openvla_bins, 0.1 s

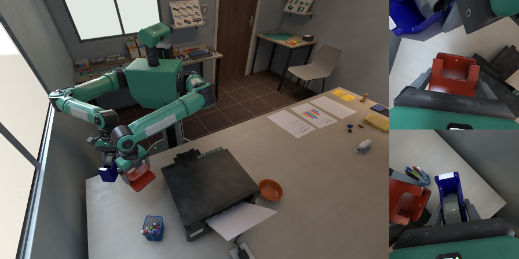R -370 154 807, -2 95 31, -99 -5 11, 51. L -246 187 771, 3 75 66, 65 -51 56, 101. Base. Camera 927, -2 -75 -67

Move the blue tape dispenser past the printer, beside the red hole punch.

128 128 128 128 128 128 97 128 128 128 128 128 128 211 128 127 126
